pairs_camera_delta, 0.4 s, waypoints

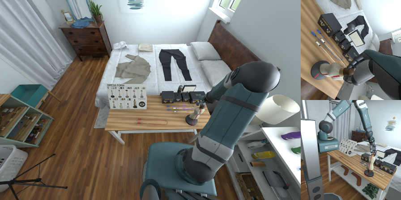R 441 52 855, 27 72 64, 5 -68 73, 19, tips 15 30 124, 21 63 125, 4 64 125. Base. Head 7 55. Camera 1019, 0 -58 -81

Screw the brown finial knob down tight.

position x=+1 y=+0 z=+2 rotation rx=+0.1 ry=+0.1 rz=+1.8 grip=-16 thumb thumb_x=+2 thumb_y=+23 thumb_z=-8 index index_x=-1 index_y=-13 index_z=-4 middle middle_x=+1 middle_y=-7 middle_z=-2 | base forward=+0 left=+0 turn_left=+0.0
